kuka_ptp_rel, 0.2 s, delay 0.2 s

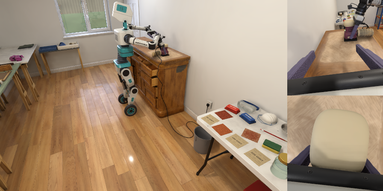R joints 74 53 -69 110 -113 87 52, 528 -246 977, 37 1 -93, 1 -100 -1, 98. L joints 103 48 -115 69 -1 61 -93, 595 151 1123, 16 -94 -31, -99 -17 -1, 128. Torso joints 386. Base. Camera -571 -2288 1669, 30 80 -52, 93 -37 -4

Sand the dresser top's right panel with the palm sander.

R: PTP_REL {A1 -0.35, A2 1.34, A3 0.25, A4 2.72, A5 0.15, A6 0.42, A7 1.33}
R: GRIP(87.8)
L: PTP_REL {A1 0.02, A2 0.04, A3 0.00, A4 0.05, A5 -0.01, A6 -0.02, A7 0.00}
